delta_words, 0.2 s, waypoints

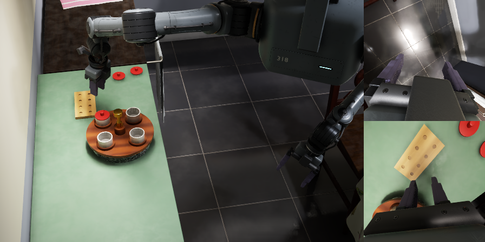R -314 1231 1517, -13 99 7, 48 0 88, 34. L 396 1404 1242, -45 89 -12, -81 -35 46, 94. Base. Camera 2193, 0 68 74, 100 0 0

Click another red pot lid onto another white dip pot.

R left 10 down 12 away 47 tipnear 1 tipright 2 L right 0 B500500500
